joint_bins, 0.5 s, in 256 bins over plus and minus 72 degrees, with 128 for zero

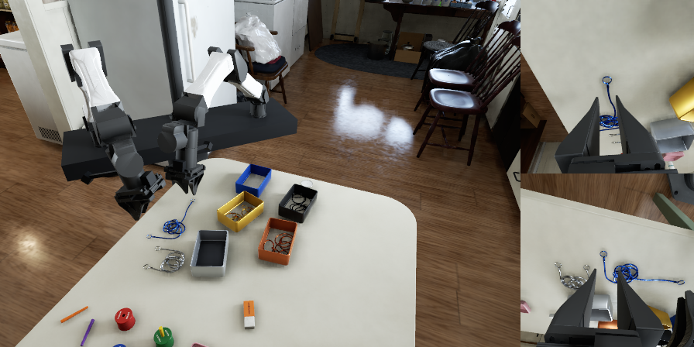R joints 8 34 82 48 80 -42, 503 -234 73, 23 21 -95, -78 62 -5, 28. L joints 46 54 57 49 92 6, 427 -78 42, 26 -23 -94, 63 77 -1, 22. Camera 1220 -210 679, -74 33 -59, 40 92 2

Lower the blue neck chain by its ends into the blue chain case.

128 128 128 128 128 128 95 127 134 124 126 128 128 76
